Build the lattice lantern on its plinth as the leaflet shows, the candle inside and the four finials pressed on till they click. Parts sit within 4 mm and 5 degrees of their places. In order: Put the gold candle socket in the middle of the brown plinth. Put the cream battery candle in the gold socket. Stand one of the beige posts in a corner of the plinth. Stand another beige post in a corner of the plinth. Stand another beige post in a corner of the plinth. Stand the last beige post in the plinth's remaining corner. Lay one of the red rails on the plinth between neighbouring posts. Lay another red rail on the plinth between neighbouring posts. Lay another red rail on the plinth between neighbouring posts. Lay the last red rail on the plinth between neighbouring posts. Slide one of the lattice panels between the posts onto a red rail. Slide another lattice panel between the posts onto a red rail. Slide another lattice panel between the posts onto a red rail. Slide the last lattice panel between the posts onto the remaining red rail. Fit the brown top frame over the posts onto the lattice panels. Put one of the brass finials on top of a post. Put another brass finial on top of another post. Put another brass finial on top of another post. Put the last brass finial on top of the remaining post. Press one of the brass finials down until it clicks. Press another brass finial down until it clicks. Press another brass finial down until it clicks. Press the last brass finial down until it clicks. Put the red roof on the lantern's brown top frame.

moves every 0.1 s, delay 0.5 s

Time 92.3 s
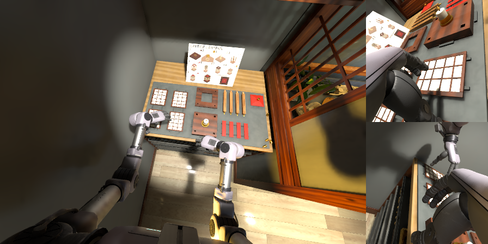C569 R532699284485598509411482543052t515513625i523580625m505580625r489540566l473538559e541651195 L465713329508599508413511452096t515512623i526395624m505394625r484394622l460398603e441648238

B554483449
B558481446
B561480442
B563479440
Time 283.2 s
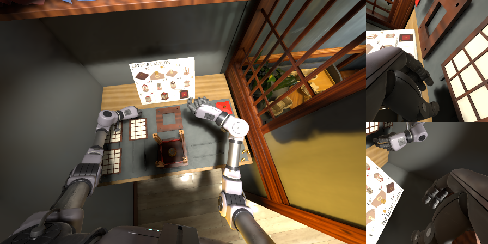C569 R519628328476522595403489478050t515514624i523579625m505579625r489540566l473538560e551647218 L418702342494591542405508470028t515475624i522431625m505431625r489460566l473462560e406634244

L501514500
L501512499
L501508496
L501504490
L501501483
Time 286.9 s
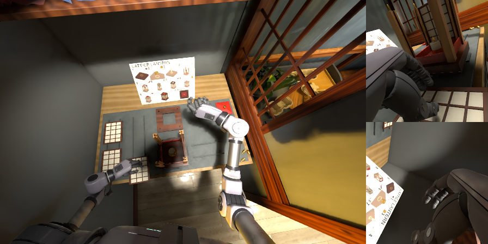C569 R519628328476522595403489478050t515514624i523579625m505579625r489540566l473538560e551647218 L434702251554584506442542431028t515475624i522431625m505431625r489460566l473462560e394623174

L505508480525478506500
L506509485525478514500
L506509489523477519500
L506509491521477521500
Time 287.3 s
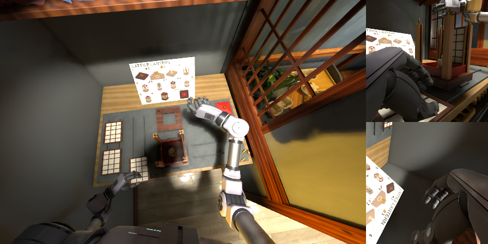C569 R519628328476522595403489478050t515514624i523579625m505579625r489540566l473538560e551647218 L436701235581555519483554417028t515475624i522431625m505431625r489460566l473462560e407626165

L505509495516480520500
L504509499511483517500
L502508503506489512500
L501506505503495506500
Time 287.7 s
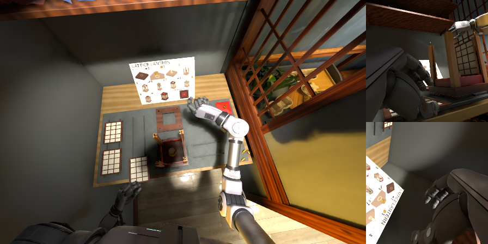C569 R519628328476522595403489478050t515514624i523579625m505579625r489540566l473538560e551647218 L437704226565544562504580440028t515475624i522431625m505431625r489460566l473462560e424631163

L499503503501498502500
L500501501
hold
hold
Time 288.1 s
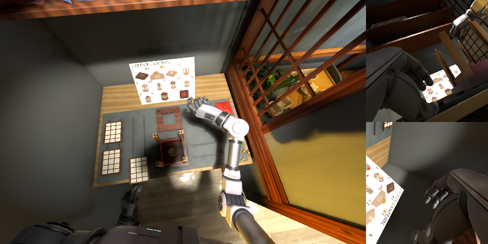C569 R519628328476522595403489478050t515514624i523579625m505579625r489540566l473538560e551647218 L438707224528538588494592462028t515475624i522431625m505431625r489460566l473462560e435636167

L502501507t500499500i500502500m500502500
L504502514500499500500t500496500i500505500m500505500
L506502519500498500500
L507502520500498500500t500496500i500505500m500505500
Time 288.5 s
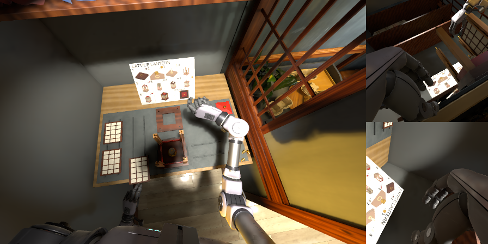C569 R519628328476522595403489478050t515514624i523579625m505579625r489540566l473538560e551647217 L438709226522537590491593464028t515475624i522431625m505431625r489460566l473462560e437638169

L505502513t500497500i500505500m500505500
L501501506500499501500t500497500i500505500m500505500
Lt500497501i500505500m500505500
L500500500t500497501i500505500m500505500
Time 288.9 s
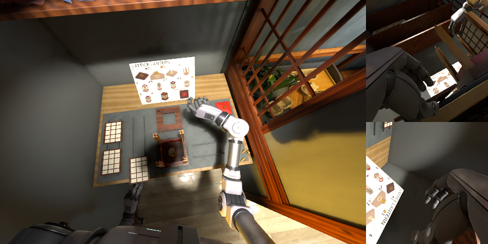C569 R519628328476522595403489478050t515514624i523579625m505579625r489540566l473538560e551647218 L438709228522538590491593463027t515474624i522432625m505433625r489460566l473462560e437638170

Lt500496500i499505500m500505500
Lt500494500i499506500m500505500
L500498500t500496500i500505500m500505500
L500495500t501488496i500505497m500505497r500500499l500500499
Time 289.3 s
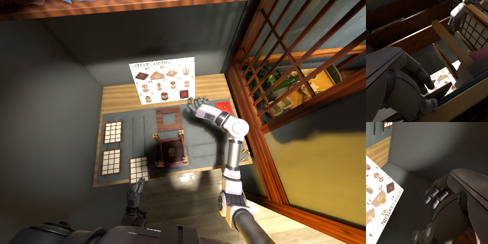C569 R519628328476522595403489478050t515514624i523579625m505579625r489540566l473538560e551647217 L440710235519537591492593463014t515469624i522440625m505440625r489460566l473462560e439639171

L500489499t503476490i499510495m500510494r500500497l500500497
L500482499t504468484i499514492m500513491
L500472500501500500500t504471486i499515493r500500497l500500497
L500465502502501502500t504471487i499517493m500515492r500500497l500500498
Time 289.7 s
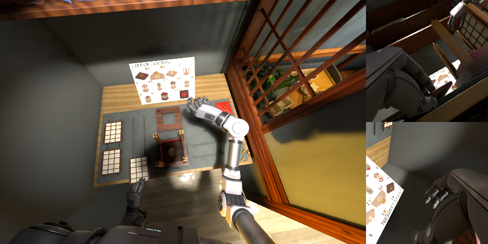C569 R519628328476522595403489478050t515514624i523579625m505579625r489540566l473538560e551647218 L440710235519538591492593463006t515466625i521445626m505445626r489460566l473462560e439639171

L502462506507503508500t504473488l500500498
L504462512514505514500i498518492r500500497l500500498
L507463520522507521500
L509466524529508525500t503475488i498519491m500516490r500499497l500499498
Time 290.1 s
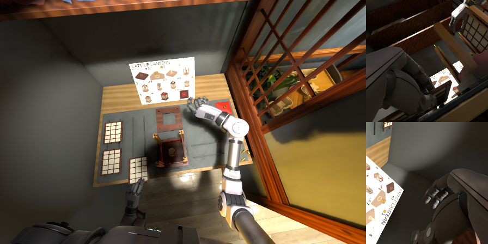C569 R519628328476522595403489478050t515514624i523579625m505579625r489540566l473538560e551647218 L441705235519538591492593463001t515462624i521446625m505447625r489460563l473462557e438635165

L509467526533507526500
L509467527534507525500
L510467528535507523500r500499498l500499498
L511466529536508522500
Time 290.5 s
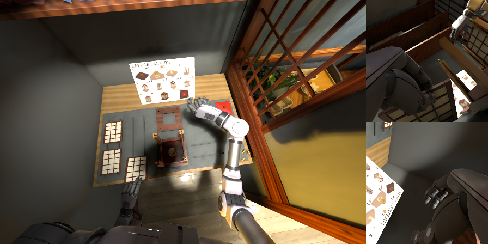C569 R519628328476522595403489478050t515514624i523579625m505579625r489540566l473538560e551647218 L441689238519530593479594474000t515460623i521445626m505446626r489460560l473462555e435627155

L512466530536510520500
L513466529536511520500
L515466529536511520500
L517467528537510520500
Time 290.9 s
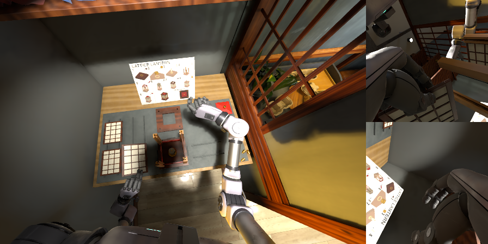C569 R519628328476522595403489478050t515514624i523579625m505579625r489540566l473538560e551647217 L446673249524494597443580520000t515461623i521445626m505447625r488459557l473461553e427631162

L518469525537508519500
L519471522537506517500
L521473520539504515500
L522474519541503514500
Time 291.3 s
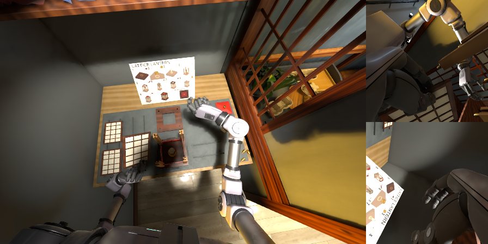C569 R519628328476522595403489478050t515514624i523579625m505579625r489540566l473538560e551647217 L452656261545455577430535562000t515461623i521445626m505447625r488458556l472461551e417637176

L522475517541502512500
L522476516541501510500
L522476515542501508500
L520477513541501507500
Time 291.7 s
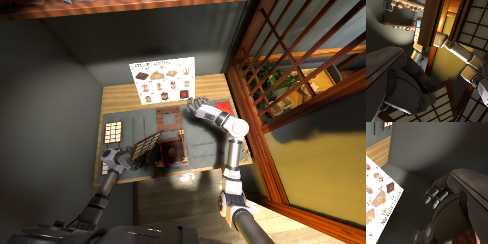C569 R519628328476522595403489478050t515514624i523579625m505579625r489540566l473538560e551647217 L461642270569439539436475573000t515461623i521445626m505447625r488458556l472461551e408640194

L519476512541502506500
L519476512542502506500t503475489r500499500l500499500
L519476511541502506500
L517476510541502505500
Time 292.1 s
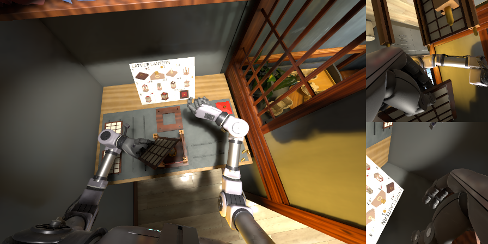C569 R519628328476522595403489478050t515514624i523579625m505579625r489540566l473538560e551647217 L471631277581441497448426542000t515461623i521445626m505447625r488458556l472461551e406641209

L517475510542502505500
L517475509541502505500
L516475508542502506500
L515475508541502506500
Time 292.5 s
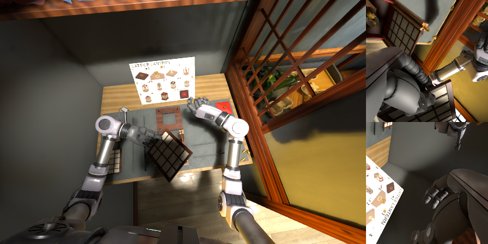C569 R519628328476522595403489478050t515514624i523579625m505579625r489540566l473538560e551647217 L480621281585464462457411488000t515461623i521445626m505447625r488458556l472460551e408641222

L514475507540502506500
L512477506536501506500
L509482504527501505500
L505489503517500503500
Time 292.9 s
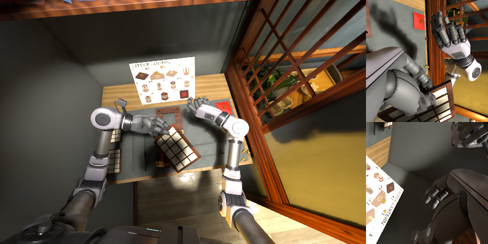C569 R519628328476522595403489478050t515514624i523579625m505579625r489540566l473538560e551647217 L488612285585502447462432437000t515461623i521446626m505447625r488457556l472460551e411640233

L502494502509500501500
L501498500
hold
hold
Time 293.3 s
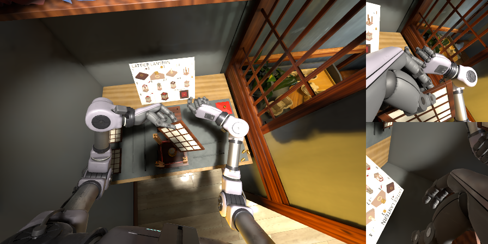C569 R519628328476522595403489478050t515514624i523579625m505579625r489540566l473538560e551647217 L494602288581540458465477409000t515461623i521446626m505447625r488457556l472460551e415639243

hold
hold
B497497500
B492488500
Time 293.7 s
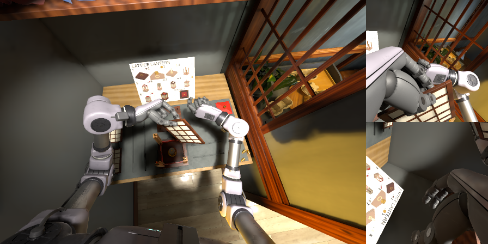C569 R519628328476522595403489478050t515514624i523579625m505579625r489540566l473538560e551647218 L495600290580550465465491407000t515461623i521446626m505447625r488457556l472460551e417638245

B484475501
B477464502
B472456503
Lt503476489i498519491m500516490 B471454503
B471455503
